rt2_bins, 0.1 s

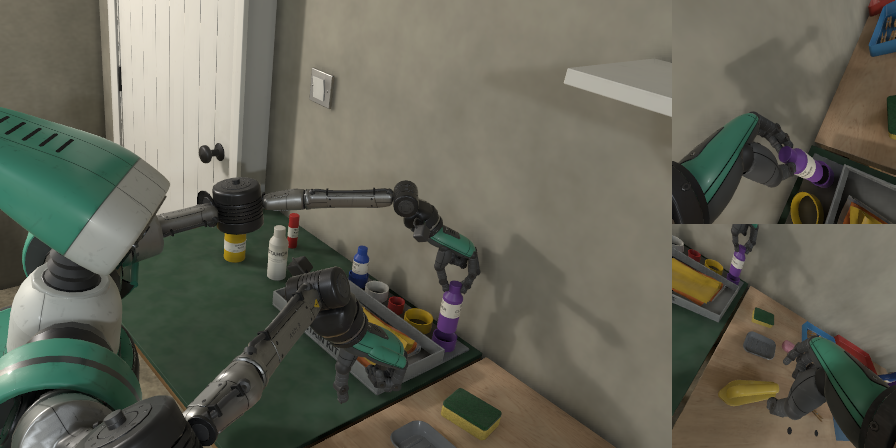R 460 -149 220, 0 0 -100, 98 19 0, 38, tips 15 10 124, 15 83 125, 6 43 75, -10 40 66, -21 39 59. L 767 203 160, 14 -3 -99, -96 23 -14, 18, tips 14 -28 125, 24 -61 126, 6 -60 125, -10 -42 56, -22 -42 51. Base. Camera 170 -845 850, 26 86 -44, 96 -24 11

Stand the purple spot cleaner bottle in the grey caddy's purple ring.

0 128 128 128 128 128 128 155 128 128 128 128 128 128 128 128 128 128 128 128 128 128 128 128 129 125 126 129 128 246 128 128 128 128 128 128 128 128 128 128 128 128 128 128 128 128 128 128
